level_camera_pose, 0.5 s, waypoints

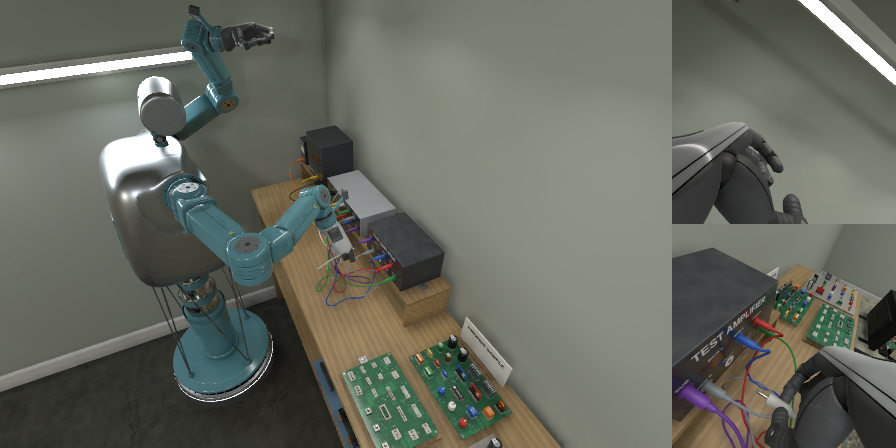R 6 756 798, 17 91 38, 38 30 -88, 0, tips 18 35 106, 19 55 108, 7 45 62. L -203 198 1045, 67 17 -72, -74 13 -66, 18, tips 17 -24 107, 17 -70 108, 7 -43 74. Base. Camera 1743, -2 62 78, 100 4 0
R501689449517591538538530412000t500500500i500500500m500500500 L449549511567517428426513434018t500500500i500500500m500500500 B500500500

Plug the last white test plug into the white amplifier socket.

R508700445517591538538529412000t502516491i503485490m500499500 Lm500500499
